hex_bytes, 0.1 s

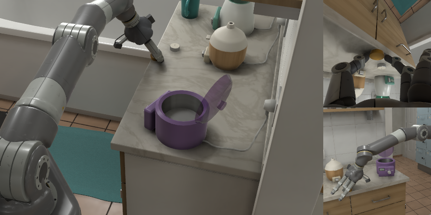R -1 990 1456, 46 86 21, -43 0 90, 42, tips 0 -35 176, 30 122 159, 0 31 177, -30 122 159. Camera 1014, 1 65 76, 100 -2 0

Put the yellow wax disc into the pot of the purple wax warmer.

7D27FA7BC800800800D638008008008007D58238008008008007D5823
